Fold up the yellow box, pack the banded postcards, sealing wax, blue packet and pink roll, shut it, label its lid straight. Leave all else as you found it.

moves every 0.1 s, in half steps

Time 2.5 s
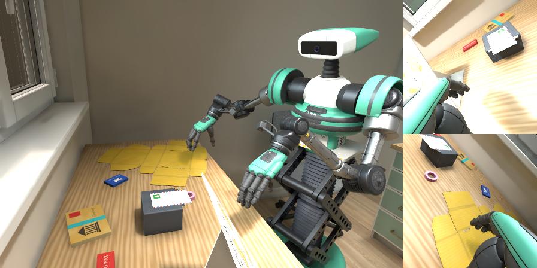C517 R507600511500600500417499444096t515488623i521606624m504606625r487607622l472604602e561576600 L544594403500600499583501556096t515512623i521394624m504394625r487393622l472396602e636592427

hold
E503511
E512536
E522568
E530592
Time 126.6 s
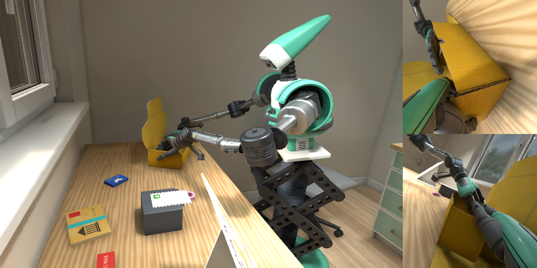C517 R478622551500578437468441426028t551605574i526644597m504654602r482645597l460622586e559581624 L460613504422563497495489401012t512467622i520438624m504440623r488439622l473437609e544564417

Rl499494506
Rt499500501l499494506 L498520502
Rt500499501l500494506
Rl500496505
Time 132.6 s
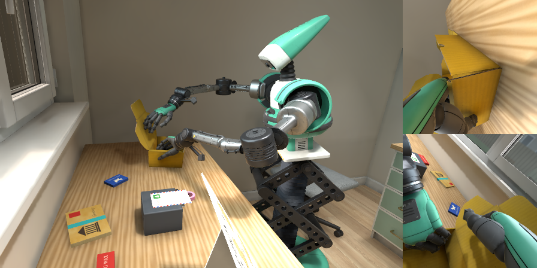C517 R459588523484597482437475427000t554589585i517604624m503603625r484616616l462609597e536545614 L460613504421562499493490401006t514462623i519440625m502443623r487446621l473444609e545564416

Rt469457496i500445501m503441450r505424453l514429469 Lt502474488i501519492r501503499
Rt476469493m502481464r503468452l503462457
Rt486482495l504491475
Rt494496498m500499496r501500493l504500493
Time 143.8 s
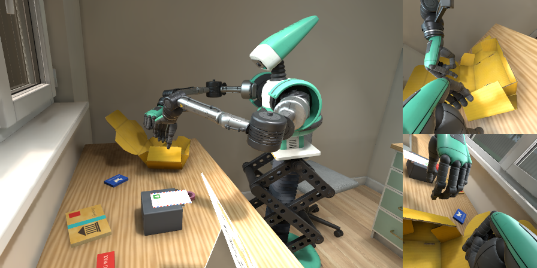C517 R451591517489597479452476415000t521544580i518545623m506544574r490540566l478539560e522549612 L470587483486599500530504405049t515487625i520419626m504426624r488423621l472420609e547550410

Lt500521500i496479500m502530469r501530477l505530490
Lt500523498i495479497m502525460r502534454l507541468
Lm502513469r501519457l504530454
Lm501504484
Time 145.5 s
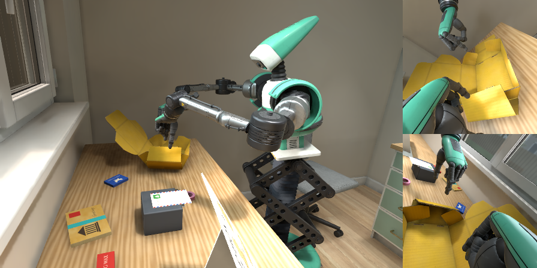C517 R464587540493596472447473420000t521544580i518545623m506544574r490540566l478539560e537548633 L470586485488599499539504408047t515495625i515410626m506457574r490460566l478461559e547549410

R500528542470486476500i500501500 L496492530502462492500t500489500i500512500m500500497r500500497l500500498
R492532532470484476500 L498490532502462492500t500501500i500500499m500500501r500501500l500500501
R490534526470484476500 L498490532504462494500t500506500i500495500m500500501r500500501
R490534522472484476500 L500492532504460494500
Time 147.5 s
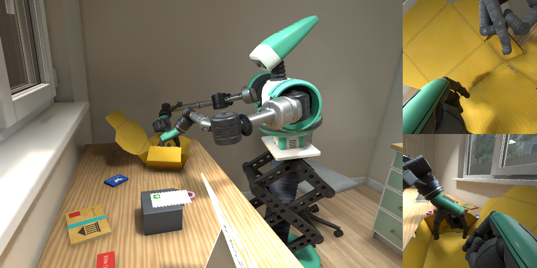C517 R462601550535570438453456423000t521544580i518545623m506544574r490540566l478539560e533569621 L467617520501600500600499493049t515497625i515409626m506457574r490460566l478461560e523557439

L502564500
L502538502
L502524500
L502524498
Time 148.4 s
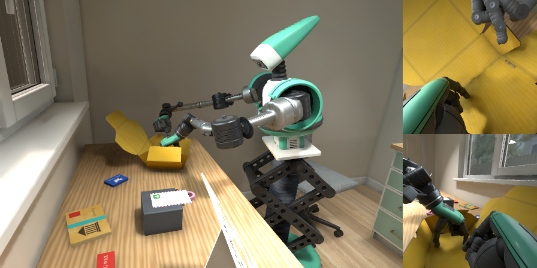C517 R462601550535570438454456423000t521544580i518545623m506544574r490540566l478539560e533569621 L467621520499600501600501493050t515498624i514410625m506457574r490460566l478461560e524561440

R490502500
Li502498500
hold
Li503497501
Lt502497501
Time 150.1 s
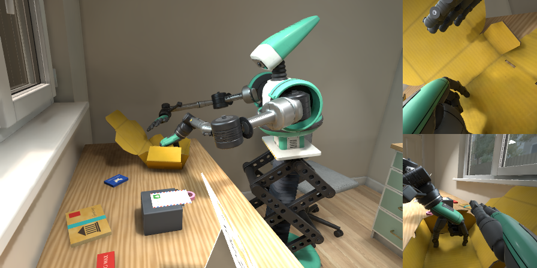C517 R461601550535570438454456423029t556604574i527643597m504653602r483645598l460622585e532568621 L467621520500600501600500493050t514498624i516408625m506457574r490460566l478461560e524561440

Re492468508 Li501499501
Ri500501498e492468506
Rt501500500i500501498e492468502
Ri500501498 Li501500500
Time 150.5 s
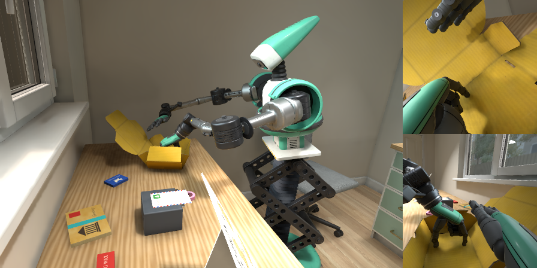C517 R461601550535570438454456423029t557604574i526642600m504653602r483645598l460623585e530561622 L467621520499600501600501493050t515497624i516408626m506457574r490460566l478461560e524561440

Rt499500500
hold
Li500501500
Lt503496501
hold
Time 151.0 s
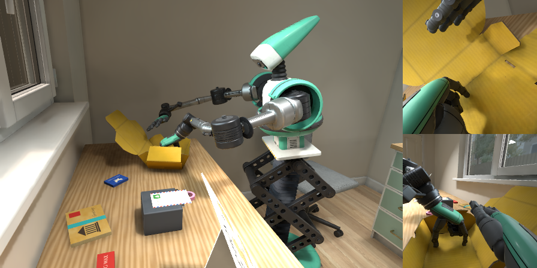C517 R461601550535570438454456423028t555604574i526641600m504653602r483645598l460623585e530561622 L467621520499600501600501493050t514498624i515408625m506457574r490460566l478461560e524561440

R492526504500500504500 Lt503495501
R488556506500500508500 Li500501501
R492568506500500508500e502548478
R498556504e506546484 Li500502501
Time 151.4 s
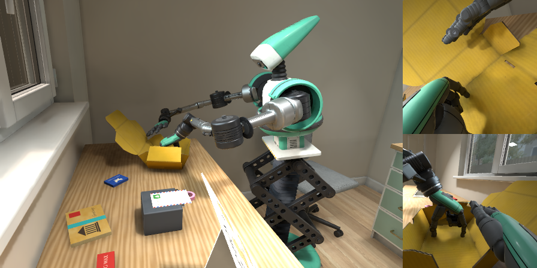C517 R460610551532572438456454423028t555604574i526641600m504653602r483645598l460623585e530566619 L467621520499600501600501493050t514498624i515408626m506457574r490460566l478461560e524561440

R504544502500500502500e510536490 Lt502496500
R506538500e508528494 Lt501493500i500506500m500500498r500500499l501500498
R508530498500500508500e516526504 Lt501488500i500511500m500500497r500500497l501500497
R510522496500500516500e522526514 Lt502487500i501513500m500500497
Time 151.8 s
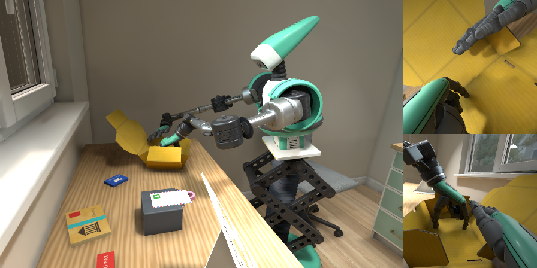C517 R461616551529573438457452424028t555604574i526641600m504653602r483645598l460623584e532572618 L467621521499600501600501493050t514498624i514409625m506456573r490460565l479461558e524561440

R514520496500500522500r500501499e528526520 Lt502488501i501511501m500500497r500500497l501500497
R514520496500498522500r499501499e530528518 Lt502492501i501508501m500500497r500500497
R512522498500500522500r499501498l500499502e528530514 Lt501495501i500505501m500500497r500500497l500500498
R512522498500500522500r499500499e526526512 Lt501497500i500503500m500500497l500499498
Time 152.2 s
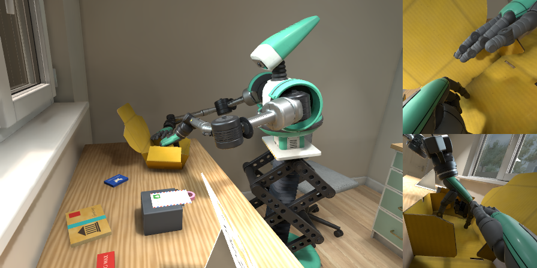C517 R463618551516577438466445424028t555604574i526641600m504653602r482646596l460624583e538577622 L467621521499600501600501493047t514495624i515410626m506456569r490460561l479461555e524561440

R516518498l500498503e522514514 Lt501498500m500500499r500499499l500499499
R520514496502498498500r500499501 Lt501499500i500502500l500499500
R524510494500498486500l500496504 Lm500500502r500499501l500500501
R526510492500500482500r501499502 Lt501500500i500502500m500500503r500500502l500500502
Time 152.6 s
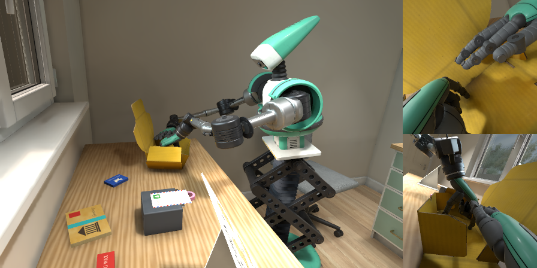C517 R467619550512578438469444423028t555604574i526641600m504653602r482645596l461624584e542579625 L467621521499600501600501493047t514495624i514410625m506456568r490459560l479460555e524561440

R528510492500500478500 Lr500500502l500501502
R526510494500500478500 Li500501500m500500502r500500502l500501502
R524510494500498480500l499498502 Lt501500501m500500502
R520512494500498482500 Lr500500502
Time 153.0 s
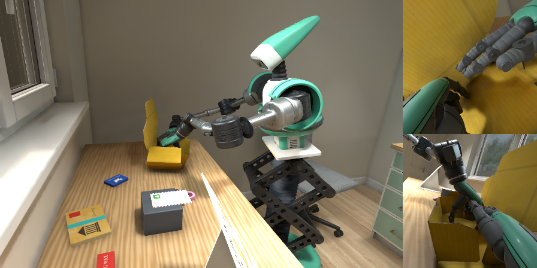C517 R473619549520576438463447423028t555604574i526641600m504653602r483645598l461623585e544578627 L467621521499600501600501493047t514495624i515410625m506457571r491459563l478461557e524561440

R512512496500500484500l498497503 Ll501500501
Lt501501500m500500501
Rl498497503
R502514498l498497503
Rl498497503 L502522496
R502516498l498498503 L502494496t501502500i501500500l500500501
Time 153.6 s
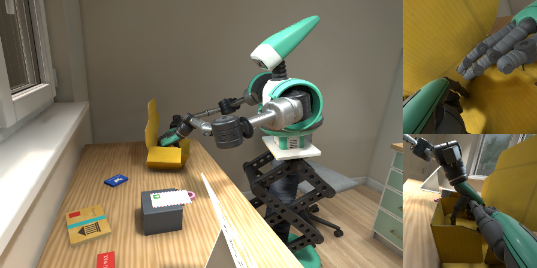C517 R474618549522575438462448424028t555604574i526641600m504653602r483645598l460622585e545578628 L467621521499600501600501493047t514495624i515410625m506457573r491459564l479461558e524561440

R502518498l498498503 L502454496t501504500i500497500m500500501r499500501
R502518498 L508416500500496502500t501506500i500496500m500500502l500500501e494460492
Rl498497504 L522400504500490504500i500495500r500501501l500500501
Rl498496505 L542418508498480504500t500503500
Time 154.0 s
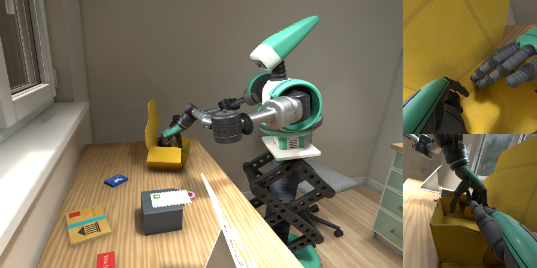C517 R473618549521575438462447424028t555604574i526641600m504653602r483645598l460625583e545579628 L469607521498600501600502496055t515501624i515405625m506457574r490460565l479461559e523555438

L560442512498470506500
R504520498l497496505 L568472518498468506500
L564498522500470506500e486504536
L542532522500478504500e488514536
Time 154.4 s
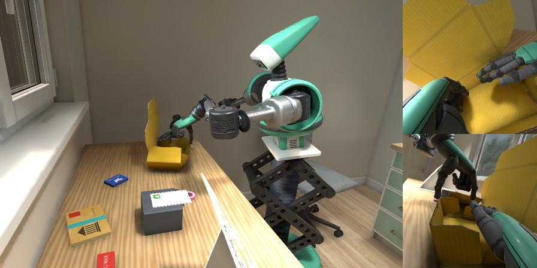C517 R473618549520575438463447424028t555604574i526641600m504653602r483645598l460626582e545578628 L482600524494600500598506516057t515502624i515404625m506457574r490460566l479461560e521554443

Rl498495506 L516562520
L490558512
Rl498494506 L474528506
L466504500
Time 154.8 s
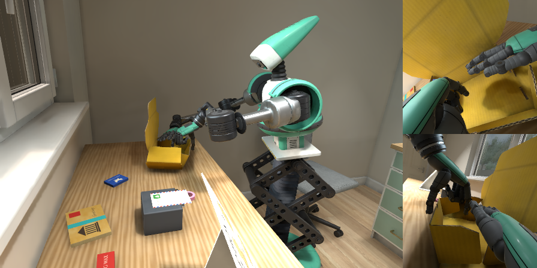C517 R473618549520576438463447424028t555604574i526641600m504653602r483645598l460624583e545578628 L482609526493600499598507521057t515502624i515404625m506457575r490460566l479461560e520558447

Rl498495505 L464498500
Rl498494506 L462498500
L462498500
R502524498500498498500 L472500500
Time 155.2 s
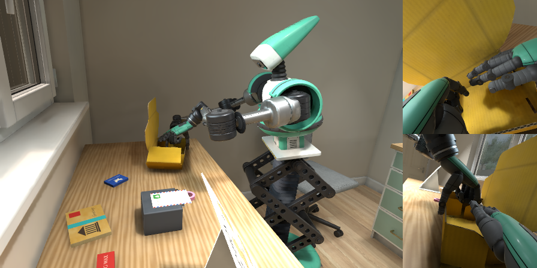C517 R473618549521576438463447424028t555604574i526641600m504653602r483645598l460622586e545578628 L475608526493600499598507521058t514504624i515404625m506457575r490460566l479461560e520557448

R498530498500498508500l499494506 L486500500t501498501
R498532498500500512500
R498530498502500508500
R498528498502498504500 Lt502496501
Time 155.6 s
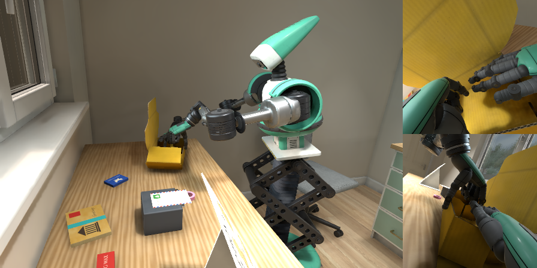C517 R472620549512577438469443424028t555604574i526641600m504653602r483645598l460620587e546580628 L474608526493600499598507521059t514505624i515404625m506457575r490460566l479461560e520557448

R500526498500498502500
R502524498l499496504 Lt502495501
Rt499501500l499497504
hold
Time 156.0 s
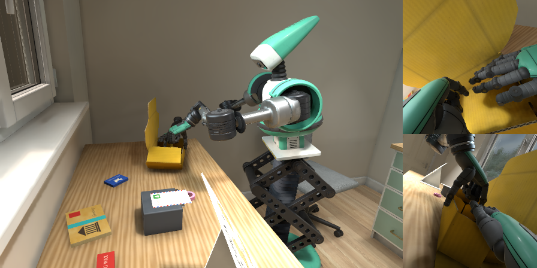C517 R471621549507578438473442424028t555604574i526641600m504653602r483645598l460621587e546581628 L474608526493600499598507521058t515503625i515404625m506457575r490460566l479461560e520557448

Rt500501500l499497504
Rl499497503 Lt501496500
R504524498t501500500l499497503
R504526498
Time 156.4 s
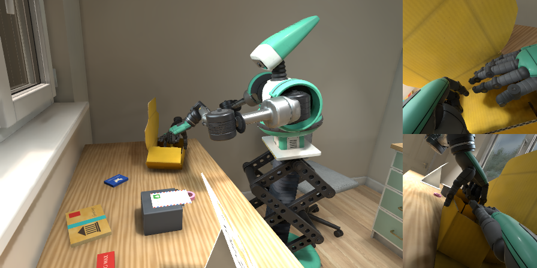C517 R471622549507578438473441424029t557604574i526641600m504653602r483645598l460623585e546581628 L474608526493600499598507521057t515502624i515404625m506457575r490460566l479461560e520557448

Rt498501500l500497504
Rt499500500
R506524498
Rl499496505 Lt501497501
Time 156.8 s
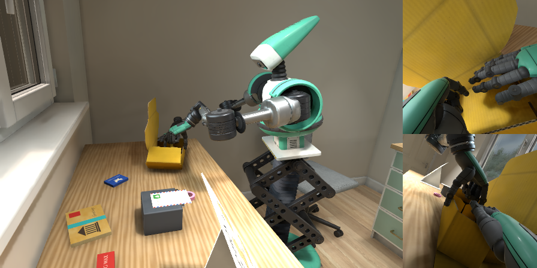C517 R471622549506578438473441424028t555604574i526641600m504653602r483645598l460625583e546581627 L474608526493600499598507521057t515502624i515404625m506457575r490460566l479461560e520557448

Rt500500501
Rt501499501 L508502498
Rt499500500 L524504496e502496494
Rt499500500l499494507 L526504496t501499500
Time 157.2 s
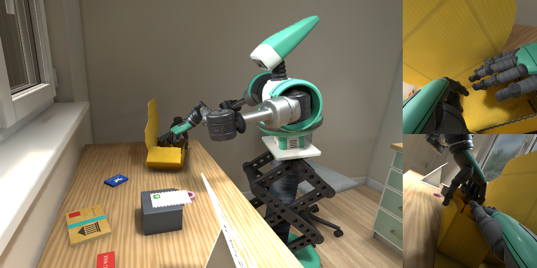C517 R471621549506578438473441424029t555604575i526641600m504653602r483645598l460626582e546581628 L476608526493600499598507521054t516500625i515404625m506457575r490460566l479461560e520557447

R506526498 Lt500502499
Rt499501500 Lt499503499
Rl499494506
Rt500501500l499494507
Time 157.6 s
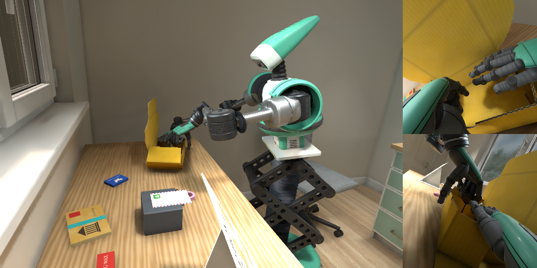C517 R471622549506578438473441424028t555604575i526642600m504653602r483645598l460624584e546581627 L478608526493600499598507521057t515502624i515404625m506457575r490460566l479461560e520557447

Rt501500500l499493507
hold
L496502502
L494502502
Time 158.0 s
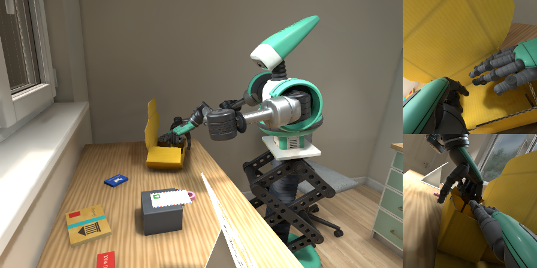C517 R471622549506578438473441424029t556604574i526642600m504653602r483645598l460621587e546581627 L478608526493600499598507521057t515502624i515404625m506457575r490460566l479461560e520557447

Rl499495505
hold
L498502500
Rt501499500
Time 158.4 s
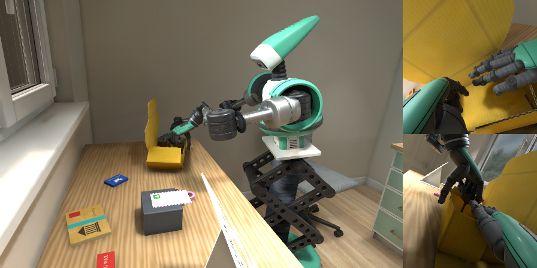C517 R471622549506578438473441424028t555604574i526642600m504653602r483645598l460621587e546581627 L478608526493600499598507521057t515502624i515404625m506457575r490460566l479461560e520557447

Rt500499500
R504528498500500492500l499496504
R504532498500500494500t499500500
Rt501500500
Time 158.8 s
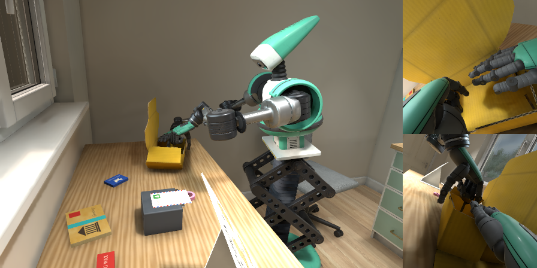C517 R471622549505578438474441424028t554604574i526642599m504653602r483645598l461620587e547581627 L478608526493600499598507521057t515502624i515404625m506457575r490460566l479461560e520557447

Rl499497504
hold
Rt501499501l499497503
Rl499497503
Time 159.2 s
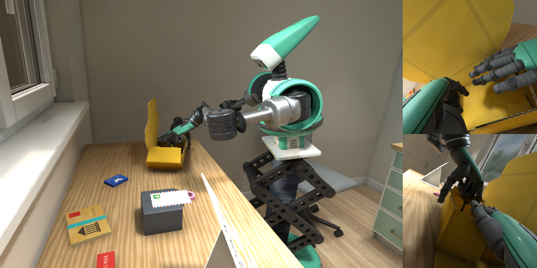C517 R471622549505578438474441424028t554604574i526642599m504653602r483645598l460622586e547581627 L478608526493600499598507521057t515502624i515404625m506457575r490460566l479461560e520557447

hold
R504532498500498494500l498497504
R504534498500498496500
Rt501499501l498496505
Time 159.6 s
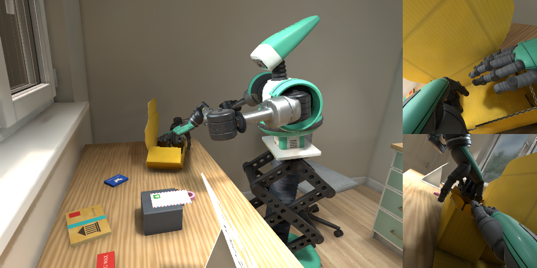C517 R470622549504578438476440424028t553605574i526642599m504653602r483645598l460624584e546582627 L478608526493600499598507521057t515502624i515404625m506457575r490460566l479461560e520557447

hold
Rt502499501
Rt502499501i501502497l498494507
L498490500
R508532498t502499501l499493507 L504452498498502500500
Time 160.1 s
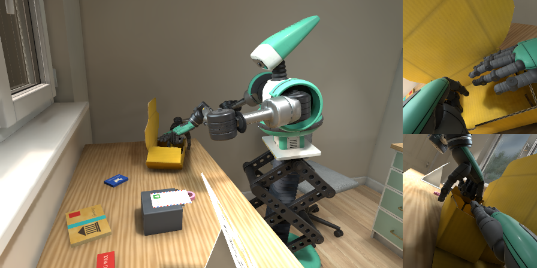C517 R470622549503578438476440424028t554604574i526642600m504653602r483645598l460625583e546582627 L478608526493600499598507521057t515502624i515404625m506457575r490460566l479461560e520557447

Rt503499501l499493507 L508420494498508498500
R506530498t503498501 L510420482500520498500
Rt503498501 L508440470500530496500e520466440
Rt500500501 L506460462500536496500e528472432
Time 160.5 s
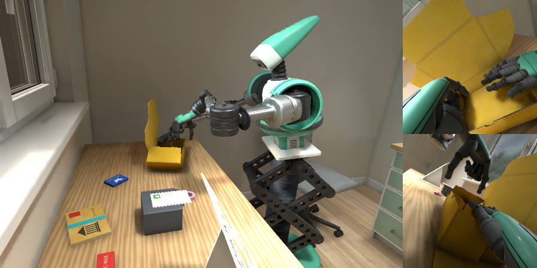C517 R470622549503578438476440423029t557603575i527641600m504653602r483645598l460622586e546582627 L481593522494600499599506509057t515502624i515404625m506457575r490460566l479461560e522550440

Rt501499500l498497504e498500498 L504470462500538496500
R506528498t503498500 L504474464500538494500
Rt503499500 L504476464500538494500
Rt504499500 L504478462500538496500
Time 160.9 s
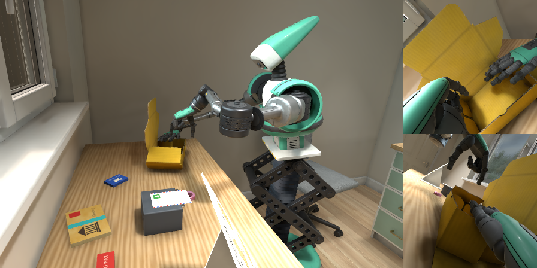C517 R470622549503578438476440424029t556603574i527641600m504653602r483645598l460624584e546581628 L483587515496600500598504482057t515502624i515404625m506457575r490460566l479461560e529547427

Rt502499500 L500480462500538496500
L496482462500538496500
Rt500500501 L494484462502538498500
Rl499494506 L490488462504538500500
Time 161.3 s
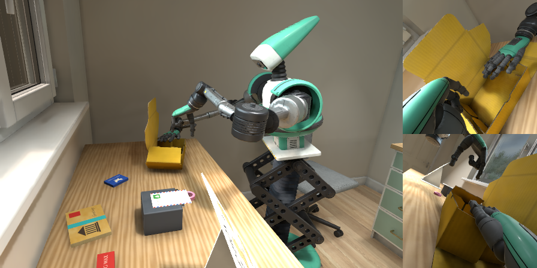C517 R470622549503578438476440424029t557603574i527641600m504653602r483645598l460624584e546581628 L483583507498600501590502456057t515502624i515404625m506457575r490460566l479461560e538546417

L488490462504538500500
Rt500500501 L482494460506538502500
L478498460506538504500
Rl499496504 L474502460508538504500
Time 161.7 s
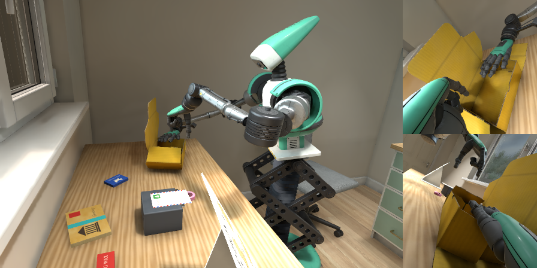C517 R470622549503578438476440423029t556604575i527641600m504653602r483645598l460622586e546581628 L481581499497600505575506434057t515502624i515404625m506457575r490460566l479461560e546547411

L474504460508536504500e524502484
L472504460508536506500
Rl500496504 L470504460508536506500
L470504460510538506500
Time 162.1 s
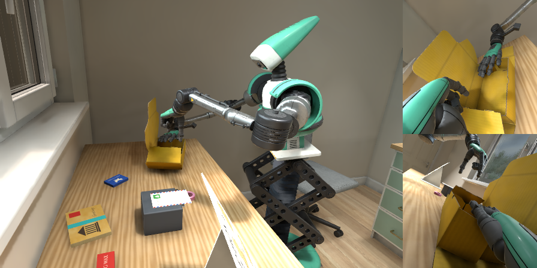C517 R470622549503578438476440423028t555604575i527641600m504653602r483645598l460622586e546581628 L476581492495599511558512420057t515502624i515404625m506457575r490460566l479461560e549548408

L470504460510538506500
Rl499496504 L470506460508538506500
L470506462508536506500
L470504462508536506500
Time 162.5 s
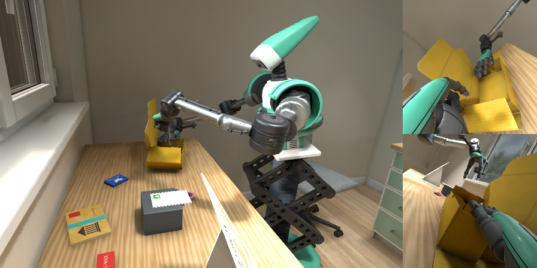C517 R470622549504578438476440423028t555604574i527641600m504653602r483645598l461621586e546581628 L471581484495598519535519408057t515502624i515404625m506457575r490460566l479461560e548551409

L474504466508532504500
Rl498497504 L484504480504520502500
hold
L496502500500502500500
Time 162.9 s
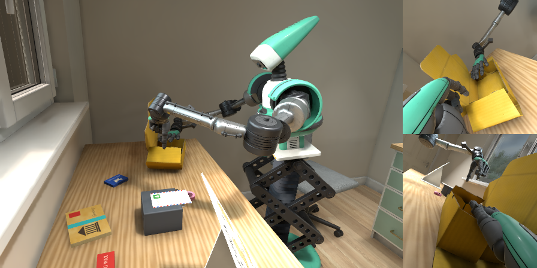C517 R470622549503578438476440423028t556604575i527641600m504653602r483645598l461623585e546581628 L467581479496597524517524404057t515502624i515404625m506457575r490460566l479461560e545553412

Rl498497504
L496502500
Rt501500500
Rl498496505 Lt500502500i501498500m500500506r500500502
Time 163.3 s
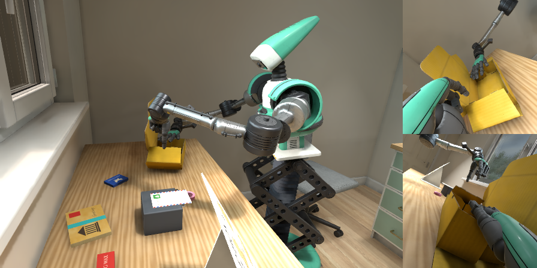C517 R470622549503578438476440424029t556604575i527641600m504653602r483645598l460625582e546581628 L467581479496597524517525404057t515502624i515404625m506457575r490460566l479461560e545553412

Rt501500500 Lt500505500i503495500m499492527r499500518l501503507
Lt500508499i505494500m498465545r498486543l500497531
Rl499495506 Lt500507499i505494500m498442541r496450552l496469547
Rt498501500 Lt500505499i502496499m499448521r498436534l492438534
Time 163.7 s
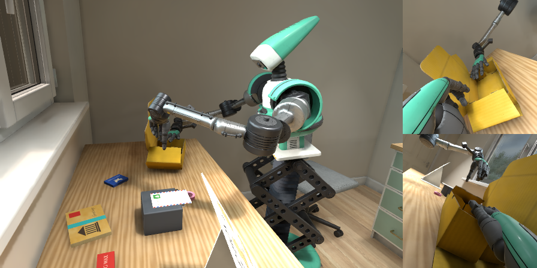C517 R470622549503578438476440424029t557603574i527641600m504653602r483645598l459625582e546581628 L467581479496597524517524404085t515510623i520396625m505424622r488445612l479457594e545553412

Li501498499m499474503r500456511l491440509
Rt502499500l499495506 Lm500489499r501481499l497466494
Lr500491498l500488495
Rt502499500l500494506
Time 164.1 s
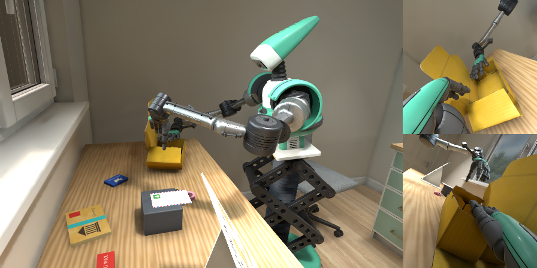C517 R470622549503578438476440424028t557604574i527641600m504653602r483645598l459625583e546581628 L467581479496597524517524404096t515513623i521399626m504394625r488396622l472396603e545553412

Rt500499501l500494507
Rl500494506
Rl499494506
Rt500500501
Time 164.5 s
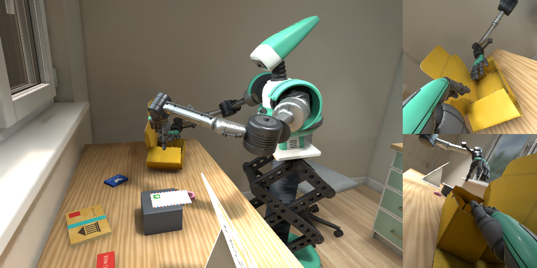C517 R470622549504578438476440423028t555604574i527641600m504653602r483645598l461621586e546581628 L467581479496597524517524404096t515513623i521399626m504394625r487394621l472397603e545553412

Rt502499501
Rt501499501
Rt501499500
hold
